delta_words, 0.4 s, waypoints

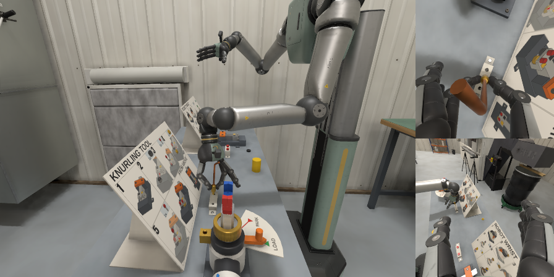R 19 -30 1118, -51 37 -78, -86 -21 46, 126, tips 0 -75 145, 23 74 147, 0 74 147, -23 74 147. L 10 393 587, 6 94 -34, -98 -1 -20, 9, tips 0 14 144, 23 -80 144, 0 -12 146, -23 -85 142. Base. Camera 475, -1 35 94, 100 3 0

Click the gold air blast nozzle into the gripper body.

R right 0 tipaway 0 L left 10 up 29 near 76 ccw 17 close 9t500476487i500502500m500537477r500503502 B500500500
